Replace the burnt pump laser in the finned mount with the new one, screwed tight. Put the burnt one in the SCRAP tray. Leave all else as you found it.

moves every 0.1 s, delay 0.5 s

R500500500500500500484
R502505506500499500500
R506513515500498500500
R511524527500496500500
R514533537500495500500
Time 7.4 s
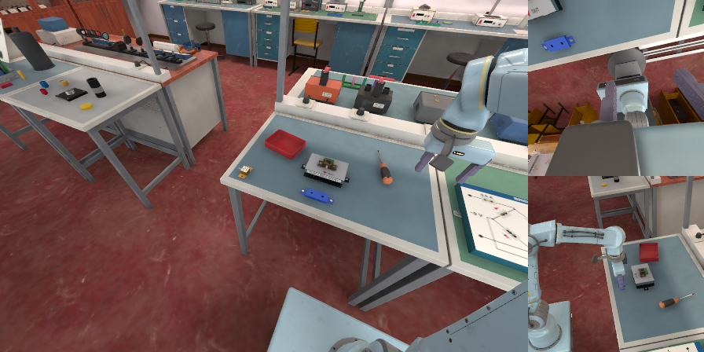C548 R592594331500600499591499459072e564525256

R516538543501494500500
R517540545501493500500
R518541547501493500500
R519542547501494500500
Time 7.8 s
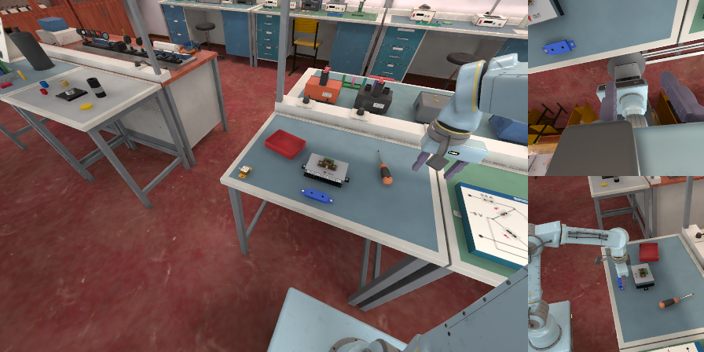C548 R595602339500600499593499463056e567527263

R518540545501494500500
R517537542500494500500
R513534535500495500500
R509530524501497500500
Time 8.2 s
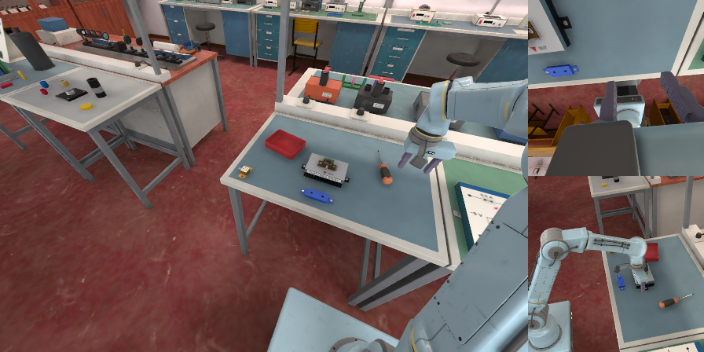C549 R602617357500600499596500471056e578537284

R505524513
R503517505
R501509500
hold
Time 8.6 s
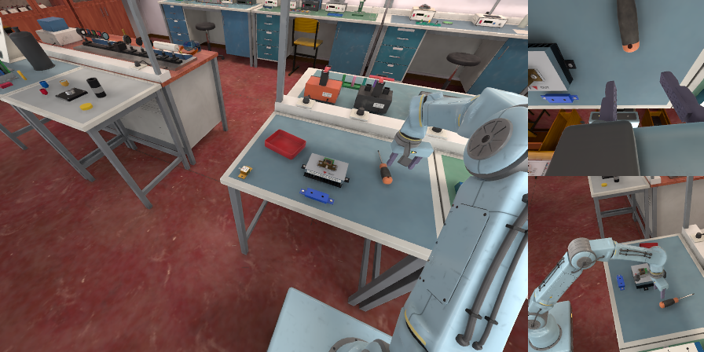C549 R608634374500600499598500480056e586553302

R500501500
hold
R500500500500499500500
hold
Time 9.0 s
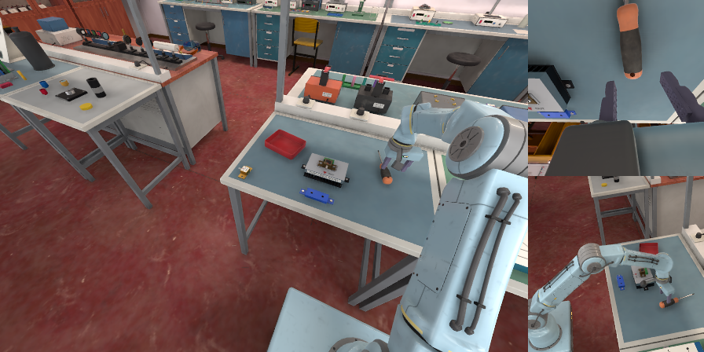C548 R610642378500600500598500481056e588558306

hold
R502508501500501500494
R504517502
R504522502
R503522501
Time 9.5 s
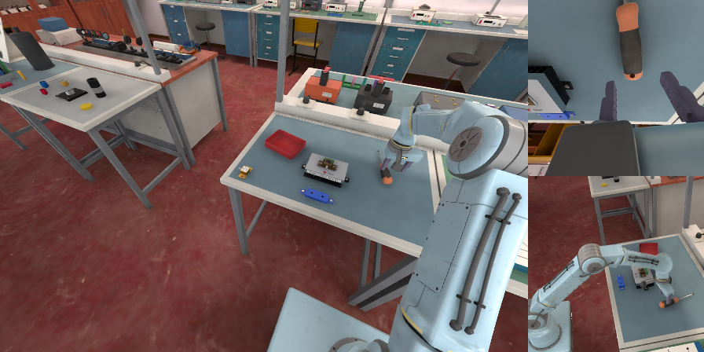C548 R610642378500600500598500482056e588558306

R502521501
R502517501
R503510499
R505504498
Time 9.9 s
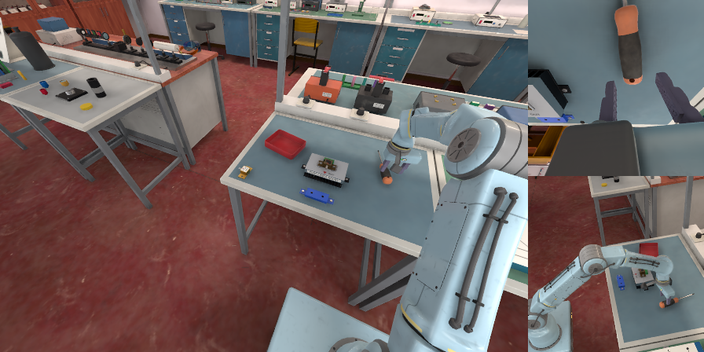C549 R611647378500600500598500481050e589561308

R504501499
hold
hold
hold
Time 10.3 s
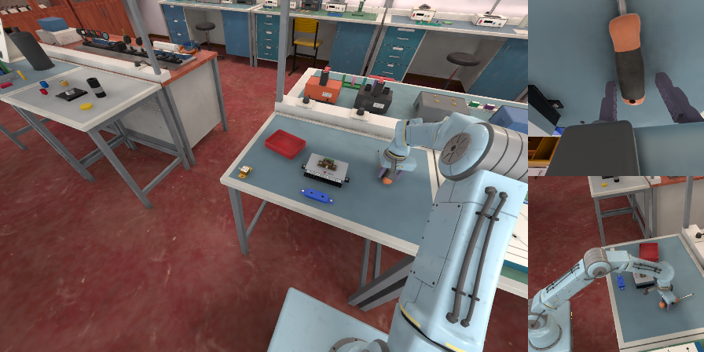C548 R612655379500600500598500481050e591564310

R500499500500501500475
hold
hold
hold
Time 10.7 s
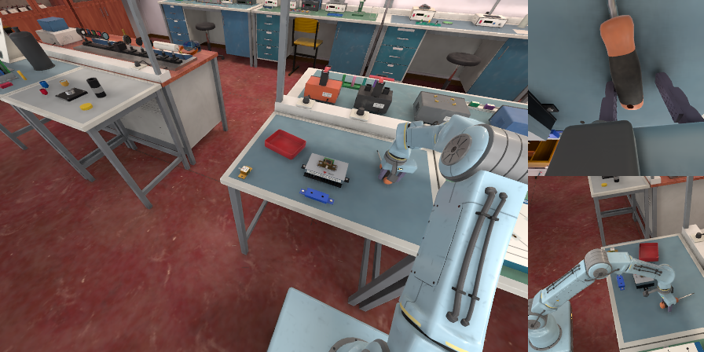C548 R613656378500600500598500481050e591565310

hold
hold
hold
R500500500500500500490
hold
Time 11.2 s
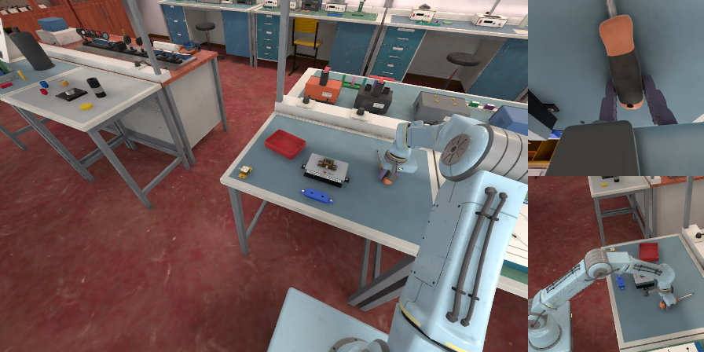C548 R613655378500600500598500480032e591565310

hold
hold
hold
R500493499500498500500
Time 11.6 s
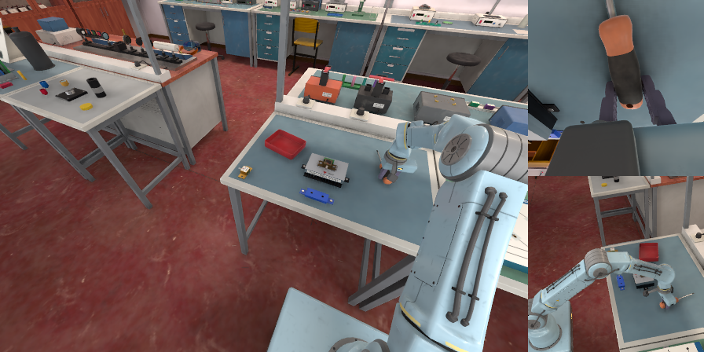C548 R613655378500600500598500480031e591565310

R500487497499494500500
R500487491498485500500
R500491486496476500500
R500492482494470499500
R500491480494467498500
R500491479494465498500
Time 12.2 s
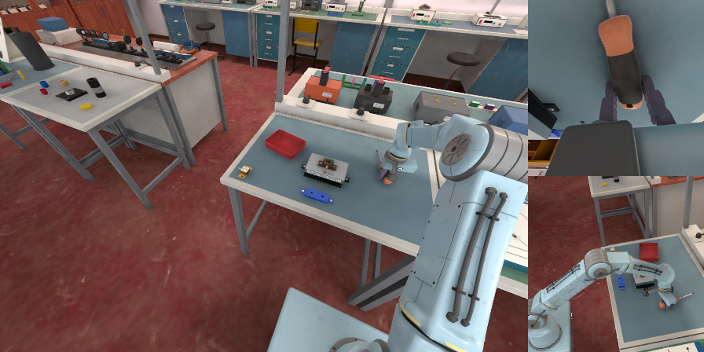C549 R613653378500600500598500482031e591563309

R502491479494465497500
R501492480494464496500
R501491481495465496500
R501491483496468496500
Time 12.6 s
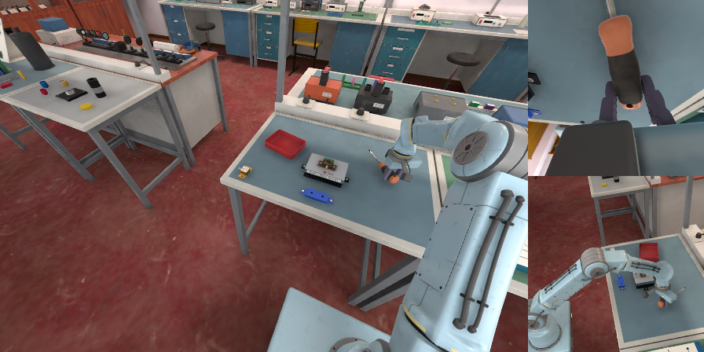C549 R613649370503600492596500527031e592559305

R502493485497472496500
R501495489498480497500
R500497493499488498500
R500498497500494499500
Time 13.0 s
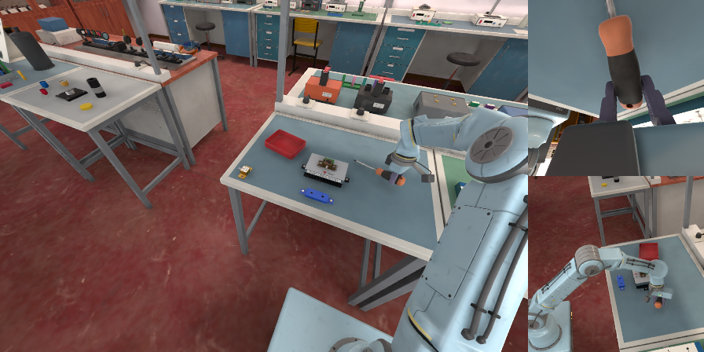C548 R614645362512598487573500568031e591553299

hold
hold
hold
hold
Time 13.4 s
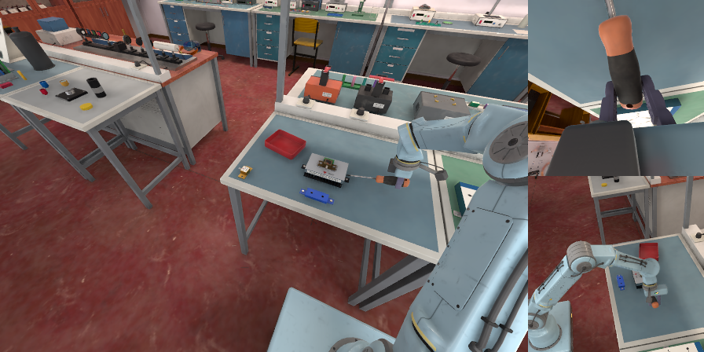C548 R614642357521597489544500590031e589548294

R498500501
R496500502
R495500502
R496500502
R496500502
R495500502
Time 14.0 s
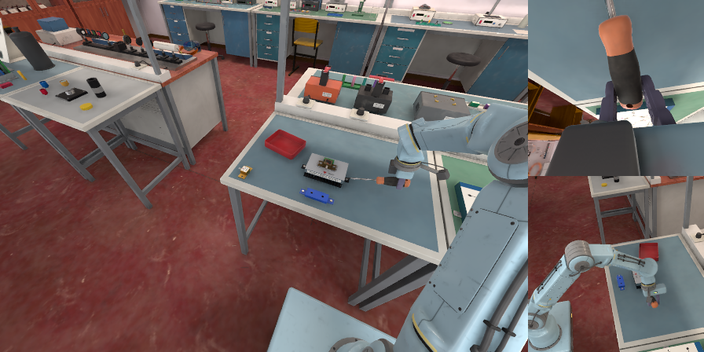C548 R614642356522597490541500591031e589548294

R500500500
hold
hold
hold
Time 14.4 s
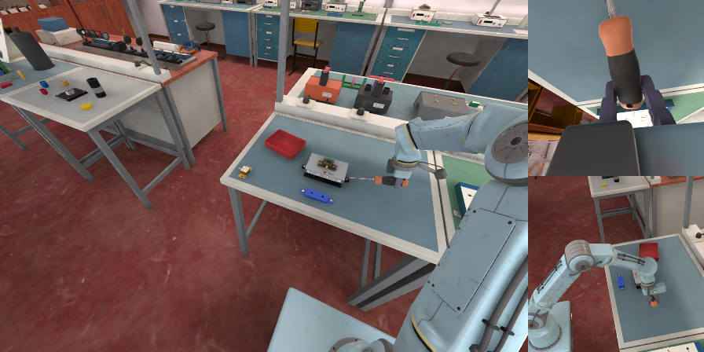C548 R612642357522597490541500591031e588548295

hold
hold
R499496501
R497491501500500501500
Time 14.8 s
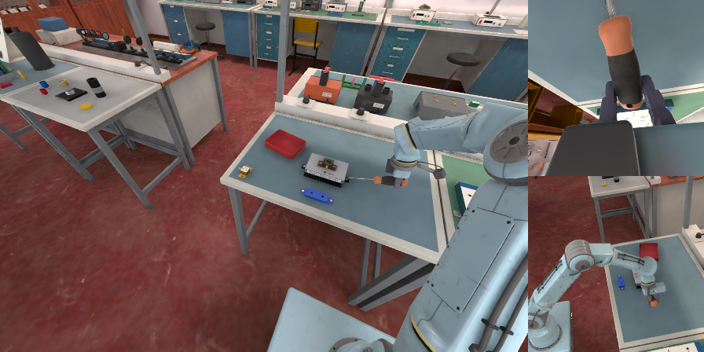C548 R612642357522597490541500591031e588548294

R494486502501500502500
R490482504502500504500
R487477506502499505500
R483474507502499505500
R481473509502500505500
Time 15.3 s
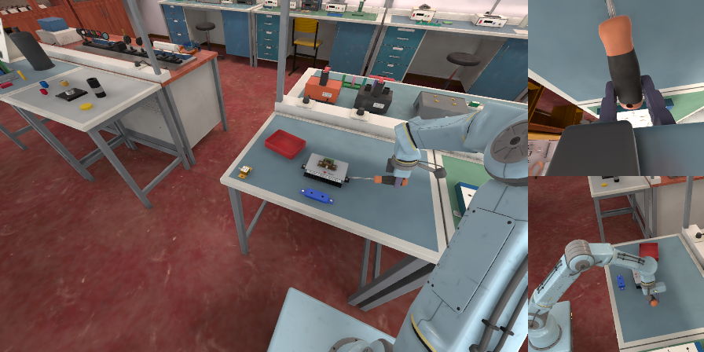C548 R612640357522597490541500591031e588547294

R478474510502500505500
R474475512502500506500
R472476512502500505500
R471480513503500506500
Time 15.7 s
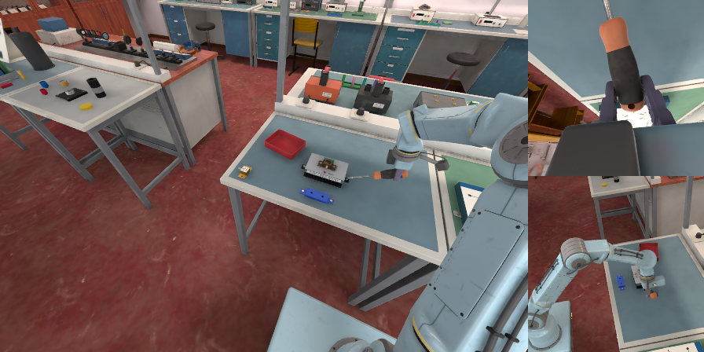C548 R607631359517598492541500591031e586544291

R469483514503500506500
R470486514502500506500
R471490513502500506500
R473493512503500506500
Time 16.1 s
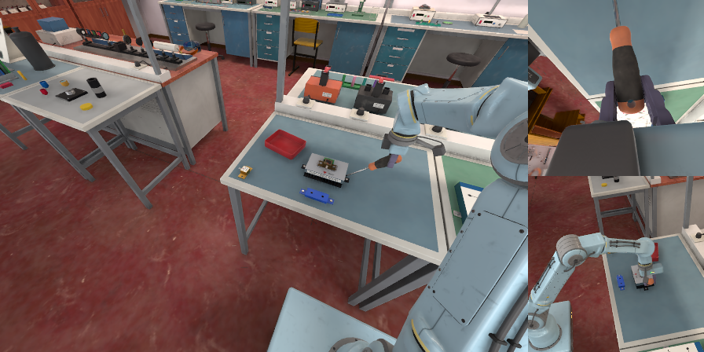C548 R597620364512599494541500591031e582542290

R475495511503499505500
R481498508502499504500
R486499506501500504500
R491500504501500504500
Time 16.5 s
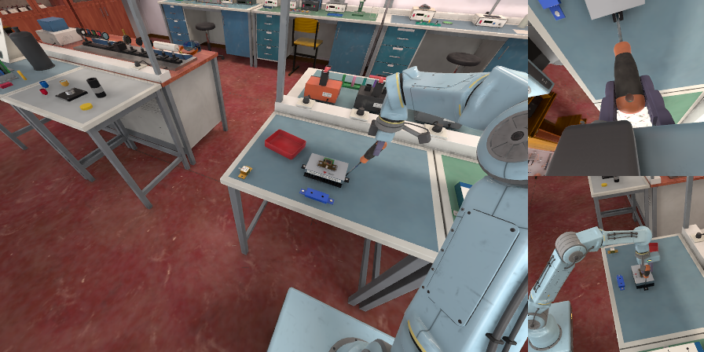C549 R585614369506600497542500591031e578542292

R495500503
hold
hold
hold
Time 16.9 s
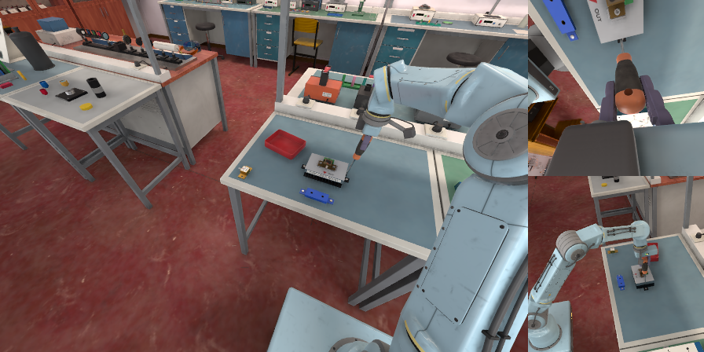C548 R576612373503600499541500591030e576543294

R504500498
R508500497501501502500
R509498496501505501500
R506495497500512500500
R501489500500526500500
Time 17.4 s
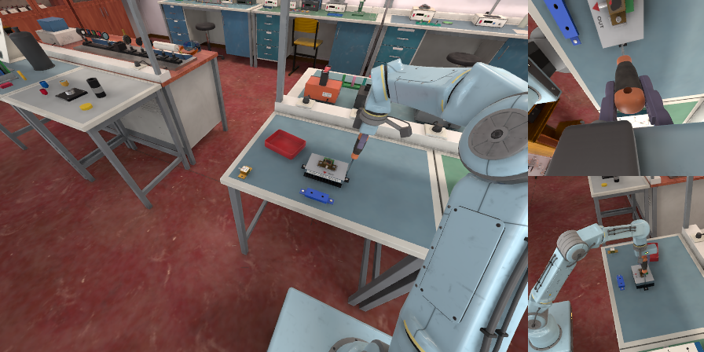C548 R576612374502600499541500591030e576543294

R497485503499539500500
R495480504499548500500
R495479505500552500500
R495483506500553500500
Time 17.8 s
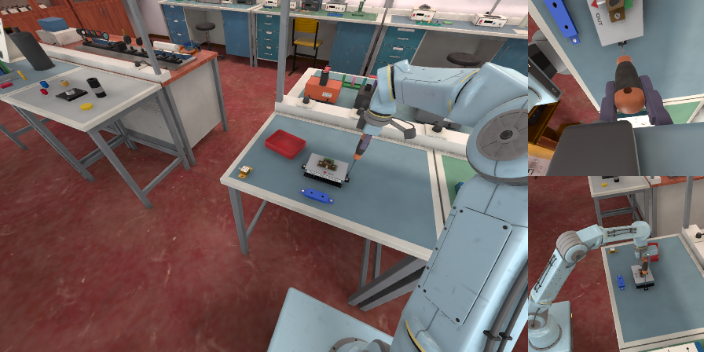C548 R579611372500600500549500587030e577542292

R495490508499551501500
R496496509499551501500
R496499510500552500500
R497500510500553500500
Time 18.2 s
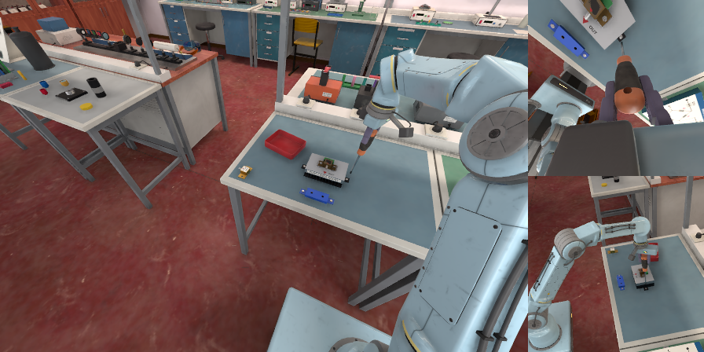C548 R577603374500600500594500535030e571541293

R499501510499554501500
R500501509499554501500
R500500508499554500500
R501500506500554500500
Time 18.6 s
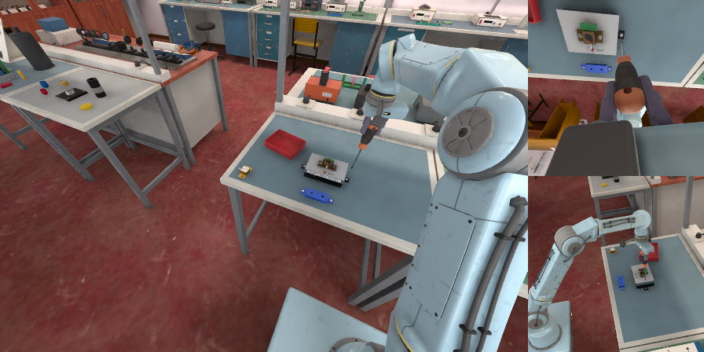C548 R575600377500600500595500468030e566543296

R503500505500555500500
R503499503500555501500
R502501502499554501500e495503504
R501501501499553501500
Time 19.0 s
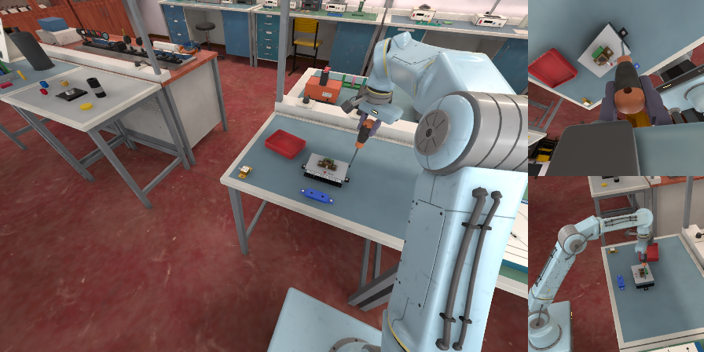C548 R575600381500600500542500409030e562546301

R502500500500552500500
R501499499500546500500
R500500498500537500500
R500500498500525500500
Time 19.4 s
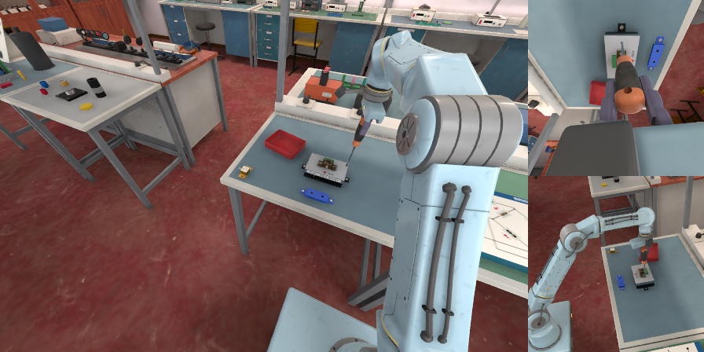C548 R576600383500600500452500413030e558547303

R499499499500516500500
R500500500500508500500
hold
hold
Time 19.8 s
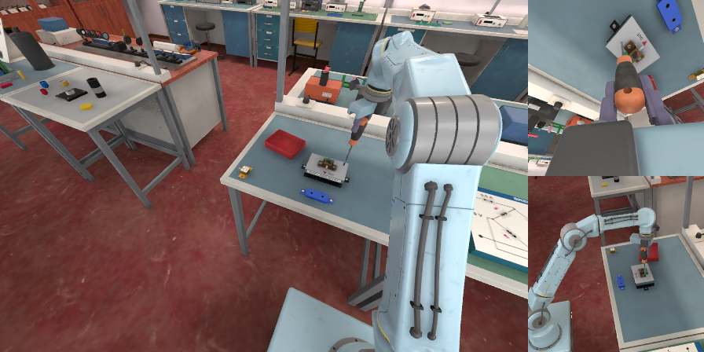C549 R576600383500600500409500458030e554548304

hold
hold
hold
hold
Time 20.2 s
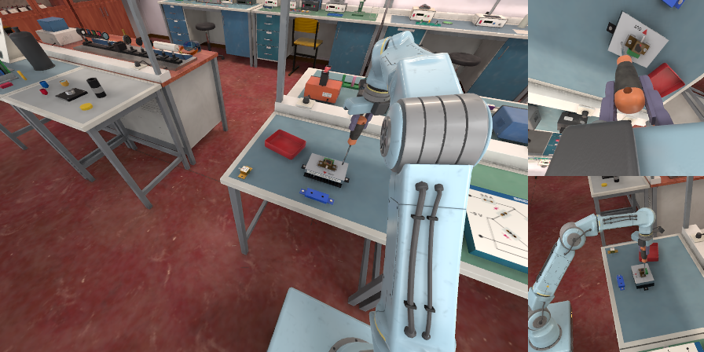C548 R576600383500600500402500478030e553548304

R491501500500500501500
R483504501501501501500
R484507501502501501500
R492508500
R498505500
R499502500
hold
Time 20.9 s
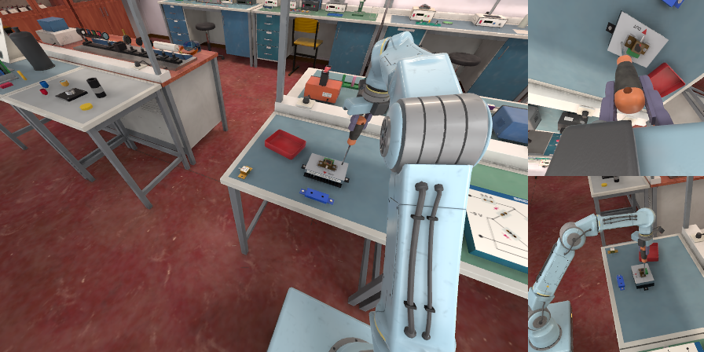C548 R573601383499600501402500478030e552547303

R500500500
hold
R500502501
R500503501500497500500
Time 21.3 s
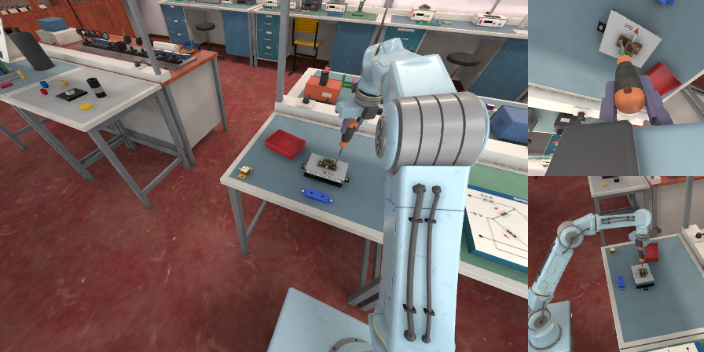C549 R570603383499600502402499479030e551547302

R500502502500484500500
R499501503500470500500
R498501504500463500500
R497501504500462500500
R497501504499462500500
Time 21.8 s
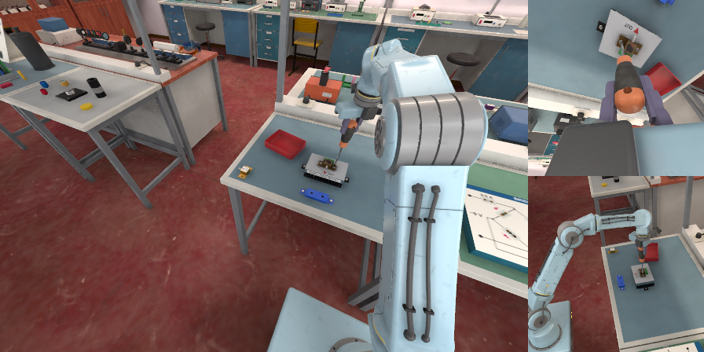C549 R570604383499600502403499477030e551547303

R496501503499462500500
R496501502500463500500
R495501501500462500500
R495501501499462500500
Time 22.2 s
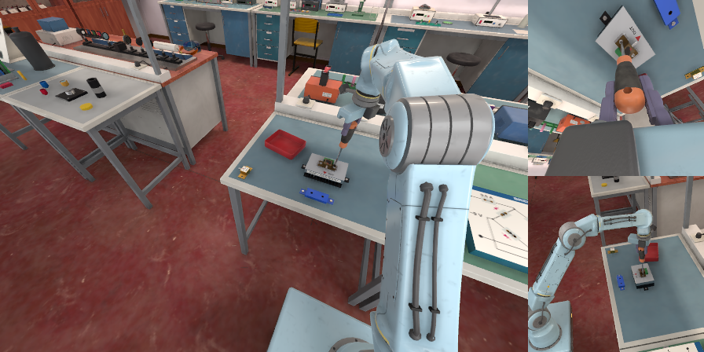C548 R569604385498600502426500432030e554548304

R495501500499463500500
R496501499500462500500
R495502498500461500500
R495502497499454500500
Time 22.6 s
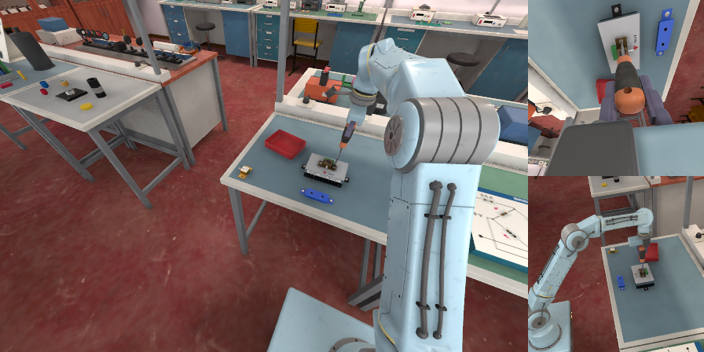C548 R567604386497600501476500403030e557549305

R494502496499449499500
R495502494499446499500
R496502493499445500500
R498502492499445500500
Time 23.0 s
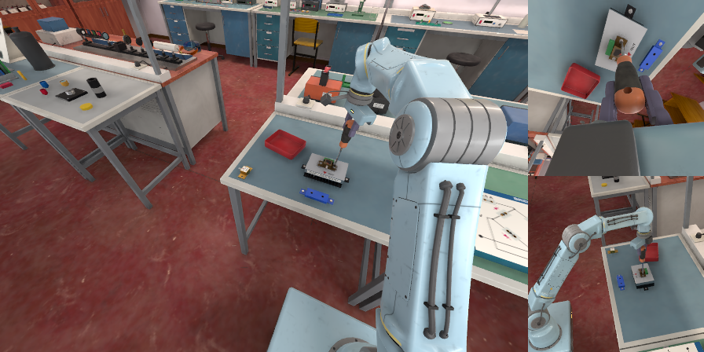C548 R565605386497600499541500409030e559549305

R498502491500444499500
R500502491500445499500
R502502492499445499500
R504503493499446500500
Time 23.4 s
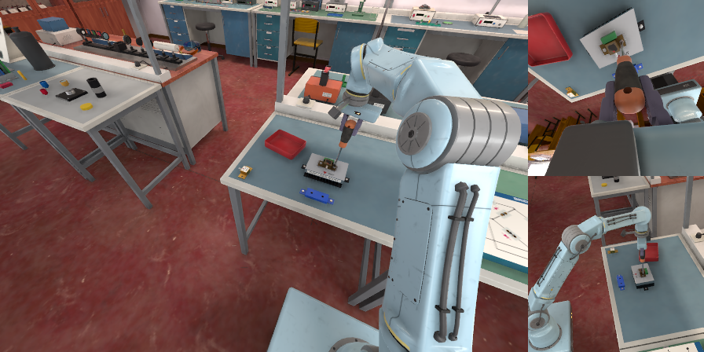C548 R563605384499600498591500458030e562548304

R505503494499446500500
R505503495499447499500e514500495
R506503496500448499500
R507503496500447500500
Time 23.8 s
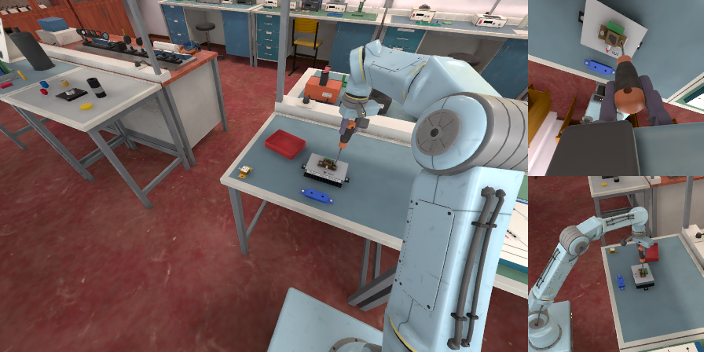C548 R563605381501600498592500540030e566546300

R508503498499448500500
R507503500499451500500
R504503500499470500500
R502503499499489500500
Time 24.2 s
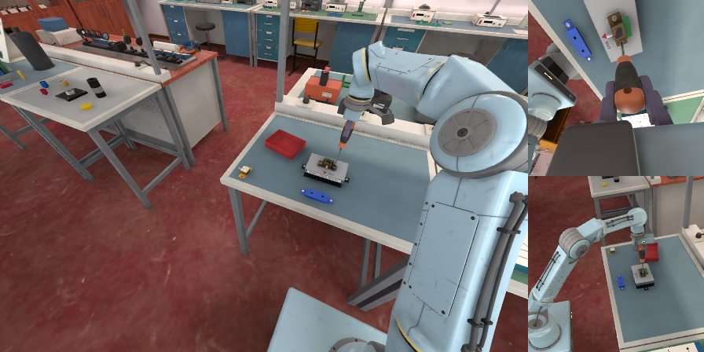C548 R565605379502600500525499597030e571545298

hold
hold
R500498500
R499494500498504500500
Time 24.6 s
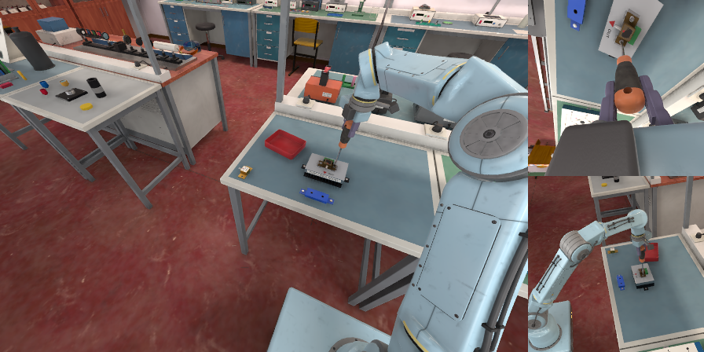C548 R567605379502600502469499595030e576546297

R497495499499522500500
R495498500500541500500
R493499501500549500500
R493499502499551500500
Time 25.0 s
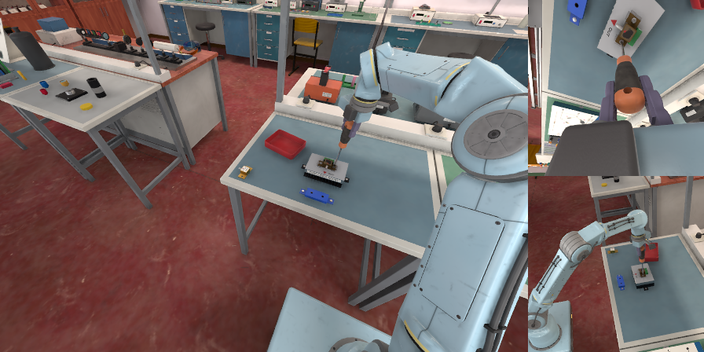C549 R567605379502600502468499595030e576546297

R494500503499551500500
R495501504499551500500
R496500505500553500500
R496500506500554499500
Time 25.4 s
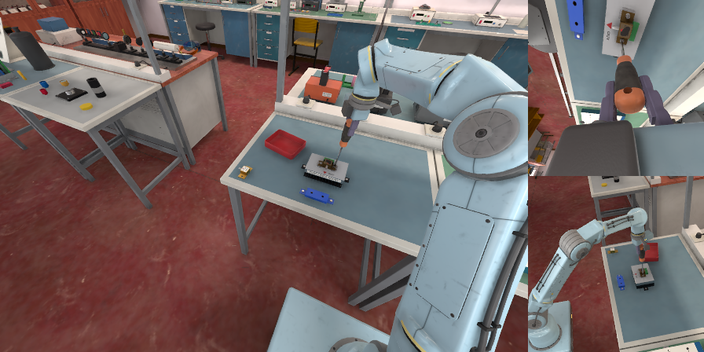C548 R565603379502600499529500596030e572545298

R498500507499554500500
R499500507499554500500
R501500507499555500500
R502500507499555500500e496505506
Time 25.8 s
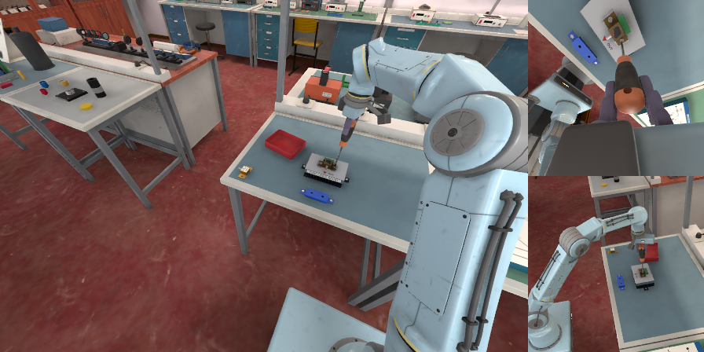C549 R563603380501600498583500555030e567546300

R504500507500555500500e497505505
R505501505500555500500e495503504
R505500504499554500500
R507500503499554500500
